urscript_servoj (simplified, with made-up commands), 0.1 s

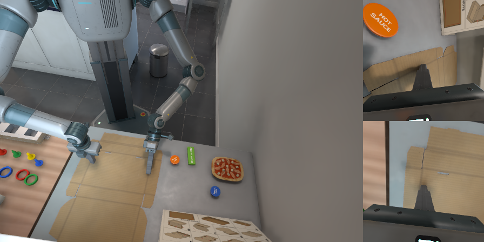R joints 59 34 -92 92 -118 72 -91, 565 -184 815, 0 0 -100, 44 90 0, 0. L joints 43 28 -77 85 14 -40 141, 704 70 818, 64 -32 -70, 62 -31 72, 0. Torso joints 867. Base. Camera 1060 -5 1757, -52 29 -80, 34 93 12
right: servoj([1.0322, 0.5926, -1.6030, 1.6035, -2.0525, 1.2644, -1.5863])
right: rq_move(255)
left: servoj([0.7439, 0.4863, -1.3408, 1.4915, 0.2508, -0.7067, 2.4558])
left: rq_move(255)
set_torso([0.867])
set_base([0.000, 0.000, 0.0000])

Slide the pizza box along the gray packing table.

right: servoj([1.0197, 0.5976, -1.6100, 1.6371, -2.0735, 1.2650, -1.5532])
left: servoj([0.7235, 0.5000, -1.3345, 1.5258, 0.2352, -0.7341, 2.4683])
left: rq_move(254)
set_base([0.000, 0.000, 0.0005])
